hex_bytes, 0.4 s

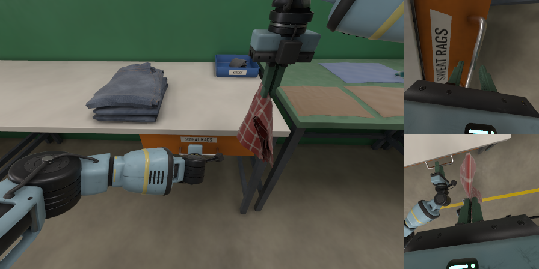R 153 182 350, 0 100 -1, 100 0 -1, 5. L -22 520 451, 2 62 79, -2 79 -61, 36. Base. Head 0 42. Camera 1227, 0 67 74, 100 0 0

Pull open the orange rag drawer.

800800800800800800F4C802802825800800800BBC800800800800800
